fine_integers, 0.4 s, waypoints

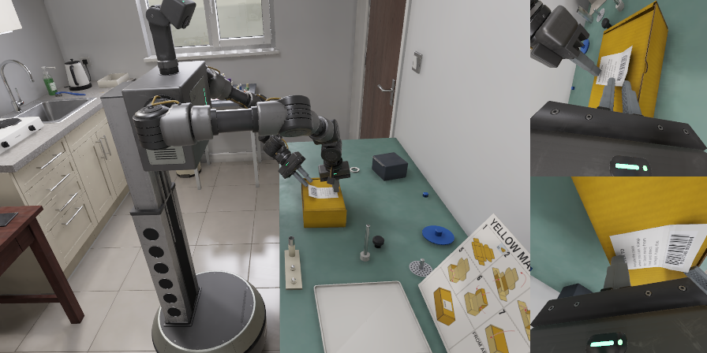R 605 31 94, 14 25 -96, -99 1 -15, 0. L 497 69 106, 64 -56 -52, -63 0 -78, 14. Base. Camera 429 -1123 829, -7 86 -50, 100 5 -7
60545,3145,9423,-20223,20123,1133,0,49656,6899,10646,-15291,20684,-14127,1412,0,0,0

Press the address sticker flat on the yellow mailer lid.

59241,3090,9007,-20288,20212,1256,47,50961,9145,8773,-16288,21380,-13806,1411,-13,0,-5
